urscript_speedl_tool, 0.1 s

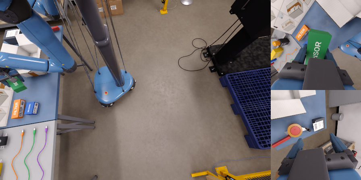R -971 529 818, -54 84 -6, -82 -54 -17, 94. L -764 612 277, -37 92 -13, 66 36 66, 58. Base. Camera 1692, -3 94 33, 100 4 0

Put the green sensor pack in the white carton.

speedl(in_tool([0.000, 0.000, 0.000, 0.00, 0.00, 0.00]), a=5) # right
rq_move(0) # right
speedl(in_tool([0.241, 0.118, 0.024, -0.17, 0.22, -0.81]), a=5) # left
rq_move(128) # left
set_base([0.000, 0.000, 0.00])
